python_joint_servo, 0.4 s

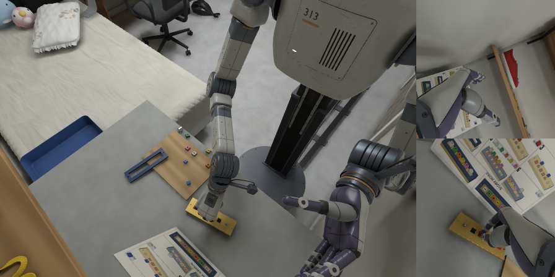R joints 17 9 -46 87 -2 -62 35, 513 -4 821, 0 0 -100, 97 24 0, 0, tips 12 41 124, 17 50 125, 7 45 63, -10 43 57, -22 42 52. L joints 3 19 -9 142 -7 -57 130, 525 192 1257, 79 -59 14, -61 -75 26, 96, tips 15 12 123, 21 -106 124, 4 -106 125, -13 -107 122, -28 -104 102. Torso joints 837. Base. Camera 652 135 1642, -37 -38 -85, -68 73 -3
right.servo_j([0.295, 0.156, -0.795, 1.522, -0.035, -1.074, 0.611])
right.gripper.move(0.000)
right.move_thumb(0.012, 0.041, 0.124)
right.move_index(0.017, 0.050, 0.125)
right.move_middle(0.007, 0.045, 0.063)
right.move_ring(-0.010, 0.043, 0.057)
right.move_little(-0.022, 0.042, 0.052)
left.servo_j([0.057, 0.331, -0.154, 2.473, -0.118, -0.996, 2.278])
left.gripper.move(0.096)
left.move_thumb(0.015, 0.012, 0.123)
left.move_index(0.021, -0.106, 0.124)
left.move_middle(0.004, -0.106, 0.125)
left.move_ring(-0.013, -0.107, 0.122)
left.move_little(-0.028, -0.104, 0.102)
torso.move(0.837)
base.move(0.000, 0.000, 0.000)

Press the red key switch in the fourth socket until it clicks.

right.servo_j([0.294, 0.146, -0.797, 1.467, -0.041, -1.026, 0.615])
right.move_thumb(0.016, 0.049, 0.122)
right.move_index(0.019, 0.041, 0.123)
right.move_middle(0.007, 0.045, 0.065)
right.move_little(-0.021, 0.041, 0.052)
left.servo_j([0.062, 0.330, -0.156, 2.464, -0.117, -0.995, 2.277])
